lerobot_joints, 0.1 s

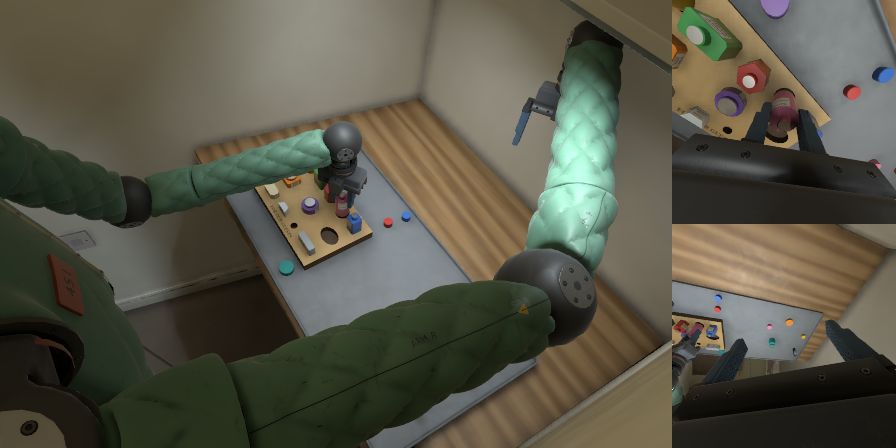R joints 73 15 -66 53 67 -110 13, 974 -127 367, -24 -13 -96, 35 -93 3, 110. L joints 18 20 -27 97 26 -104 54, 711 193 89, 0 0 -100, 44 -90 0, 35. Torso joints 940. Camera 233 -410 1085, 34 46 -82, 79 -61 -1
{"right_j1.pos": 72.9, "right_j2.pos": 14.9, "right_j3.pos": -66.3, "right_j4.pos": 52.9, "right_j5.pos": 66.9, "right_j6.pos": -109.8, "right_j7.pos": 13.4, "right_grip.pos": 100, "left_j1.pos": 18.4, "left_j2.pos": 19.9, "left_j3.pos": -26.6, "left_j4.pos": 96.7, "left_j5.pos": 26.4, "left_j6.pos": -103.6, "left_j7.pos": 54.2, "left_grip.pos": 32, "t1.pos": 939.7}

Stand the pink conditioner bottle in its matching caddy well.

{"right_j1.pos": 72.9, "right_j2.pos": 14.9, "right_j3.pos": -66.3, "right_j4.pos": 52.9, "right_j5.pos": 66.9, "right_j6.pos": -109.8, "right_j7.pos": 13.4, "right_grip.pos": 100, "left_j1.pos": 18.3, "left_j2.pos": 19.9, "left_j3.pos": -26.6, "left_j4.pos": 96.5, "left_j5.pos": 26.4, "left_j6.pos": -103.3, "left_j7.pos": 54.1, "left_grip.pos": 1, "t1.pos": 939.7}
